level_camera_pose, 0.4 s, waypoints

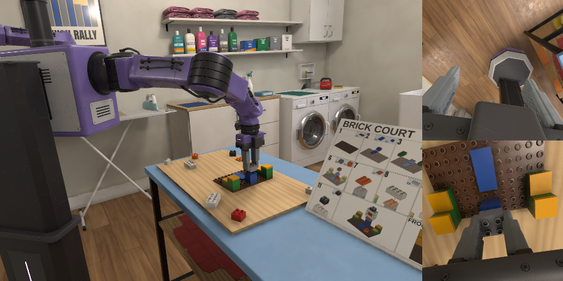R 122 358 920, 0 100 0, 84 0 54, 31. L -668 57 1324, 0 100 0, 97 0 -24, 94. Camera 444, -2 27 96, 100 6 0
R530590480500600500584500554031 L333514581500600500597500476094

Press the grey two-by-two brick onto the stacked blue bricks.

R530591480500600500584500554000
